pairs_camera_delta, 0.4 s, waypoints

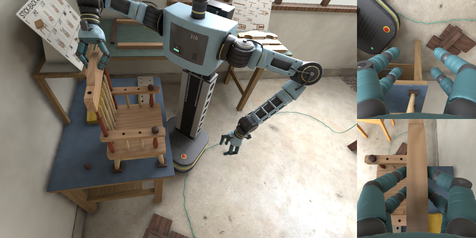R -301 -191 641, 2 98 20, -98 6 -19, 19, tips 19 -17 130, 19 18 131, -19 18 131, -19 -18 130. L 268 164 998, -29 63 72, 18 77 -61, 50, tips 19 33 131, 19 -33 131, -19 -33 131, -19 33 131. Base. Camera 1595, 9 -63 -77

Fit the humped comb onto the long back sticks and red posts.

R: position x=+0 y=+3 z=+3 grip=-15 thumb thumb_x=+0 thumb_y=+21 thumb_z=-9 index index_x=+0 index_y=-34 index_z=-19 middle middle_x=+0 middle_y=-33 middle_z=-19 ring ring_x=+0 ring_y=+32 ring_z=-18 | L: position x=+0 y=+0 z=+0 grip=-1 thumb thumb_x=+0 thumb_y=+0 thumb_z=+0 index index_x=+0 index_y=+0 index_z=+0 middle middle_x=+0 middle_y=+0 middle_z=+0 ring ring_x=+0 ring_y=+0 ring_z=+0 | base forward=+0 left=+0 turn_left=+0.0
